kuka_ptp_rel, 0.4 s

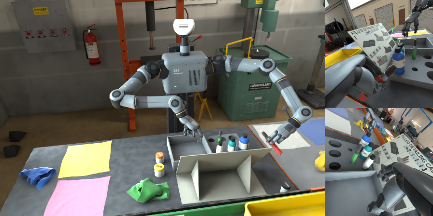R joints 42 60 -59 134 43 -62 38, 466 -36 971, 1 0 -100, 70 71 1, 74, tips 16 2 123, 28 92 125, 6 93 125, -13 40 67. L joints 70 80 -114 63 1 68 91, 544 390 951, -24 -38 -89, -65 75 -14, 16, tips 16 -32 124, 25 -65 124, 6 -65 125, -14 -42 56. Torso joints 695. Base. Camera 1511 -302 1782, -86 8 -50, 12 99 -4

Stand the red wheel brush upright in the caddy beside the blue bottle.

R: PTP_REL {A1 0.01, A2 -0.01, A3 0.00, A4 -0.07, A5 0.05, A6 0.04, A7 -0.05}
R: GRIP(74.5)
L: PTP_REL {A1 -2.48, A2 6.87, A3 0.13, A4 8.03, A5 4.64, A6 -1.84, A7 7.23}
L: GRIP(1.8)
